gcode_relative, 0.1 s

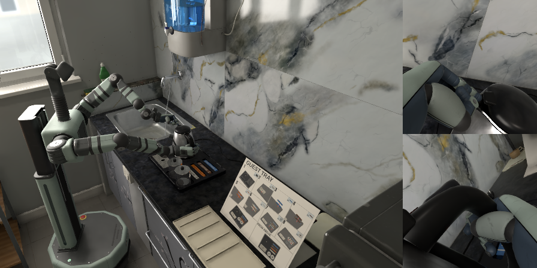R 778 -18 940, 79 61 0, 61 -79 1, 0, tips 25 66 77, 18 34 85, 5 30 57, -7 22 63. L 662 113 1011, 64 -64 -42, -71 -71 -1, 0, tips 18 -37 68, 15 -40 104, 5 -36 63, -9 -34 56. Base. Camera 680 -1582 1928, 6 86 -50, 100 -9 -3

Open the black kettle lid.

T1 M100 (index) 0.1 -0.3 -1.3
T1 M100 (middle) 0.0 1.8 -1.1
T2 G91 G1 X1.2 Y-2.3 Z-1.6 A-1.3 B-1.1 C0.0 S0.0
